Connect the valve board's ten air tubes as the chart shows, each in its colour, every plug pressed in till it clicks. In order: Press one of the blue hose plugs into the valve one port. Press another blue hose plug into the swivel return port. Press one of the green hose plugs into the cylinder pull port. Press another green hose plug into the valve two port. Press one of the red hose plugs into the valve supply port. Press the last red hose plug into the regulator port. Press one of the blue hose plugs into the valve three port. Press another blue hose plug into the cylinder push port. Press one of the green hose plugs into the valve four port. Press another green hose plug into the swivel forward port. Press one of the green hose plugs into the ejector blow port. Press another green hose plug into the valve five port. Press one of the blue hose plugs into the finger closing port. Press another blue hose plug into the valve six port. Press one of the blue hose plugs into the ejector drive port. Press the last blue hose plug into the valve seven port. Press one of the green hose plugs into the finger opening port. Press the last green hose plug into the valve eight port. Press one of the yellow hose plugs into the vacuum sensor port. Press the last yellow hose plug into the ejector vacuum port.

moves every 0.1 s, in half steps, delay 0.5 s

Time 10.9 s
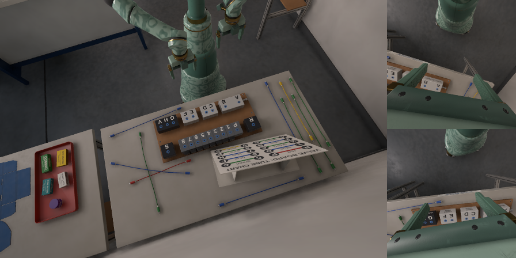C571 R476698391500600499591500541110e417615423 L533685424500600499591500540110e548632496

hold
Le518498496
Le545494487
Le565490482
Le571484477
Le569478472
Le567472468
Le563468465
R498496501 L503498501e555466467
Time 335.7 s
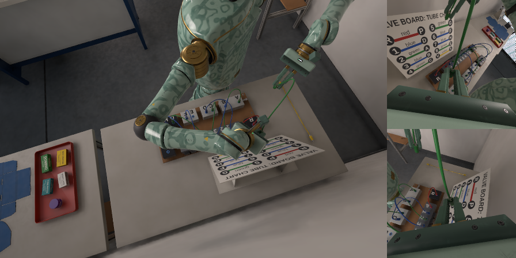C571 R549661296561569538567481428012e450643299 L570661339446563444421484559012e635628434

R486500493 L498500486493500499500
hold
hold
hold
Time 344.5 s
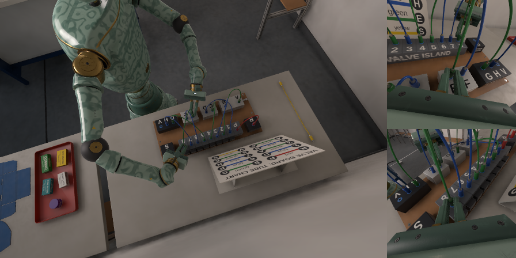C571 R475728303531557576592500462012e402657282 L485727344485548414401501517012e471683458

R500526500 L499526498
R501522502 L499526498
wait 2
R501512502 L499512498
R501506502 L499506498
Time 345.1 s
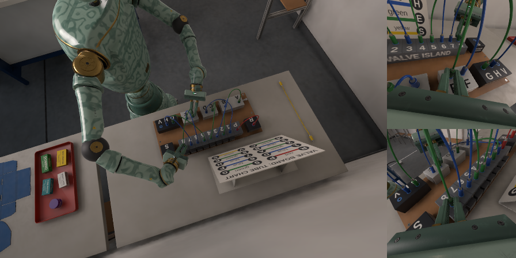C571 R475729303532557576592500462012e402658282 L485728344485547413401501517012e470685458

L499504498
hold
hold
R500500500500500500500 L500500500500500500500
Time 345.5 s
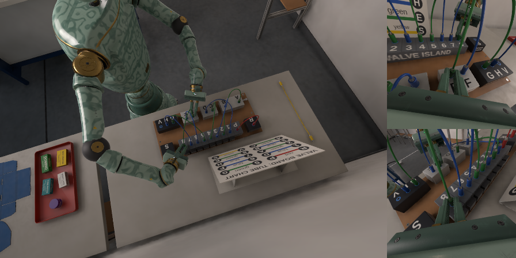C571 R475729303532556576592499462012e402658282 L485729344485547413401501517012e471685458

hold
hold
hold
R500500500500500500512 L500500500500500500512
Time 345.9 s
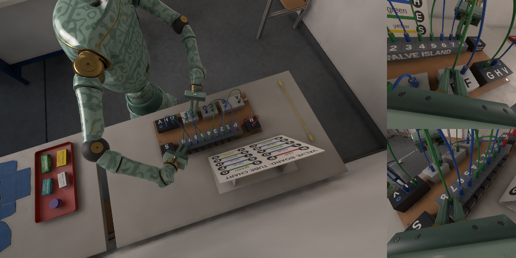C571 R475729303531557576592500462012e402657282 L485729344485548414401501517012e471684458

hold
hold
hold
hold
R500502500498500501500 L498502501
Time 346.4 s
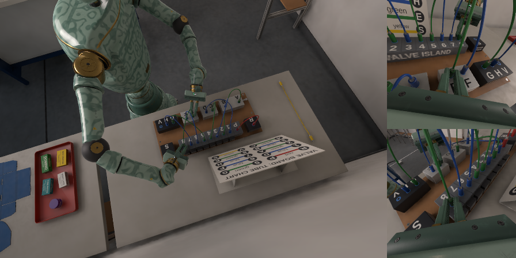C571 R475729303531557576592500462020e402657282 L485729344485548414402500517012e471684458

R498500496 L497500504
R494492492498500501500 L501492511
R490482485 L503484521
R490474478 L505476529
R491464476 L504468531
R491448477 L505452529503500501500
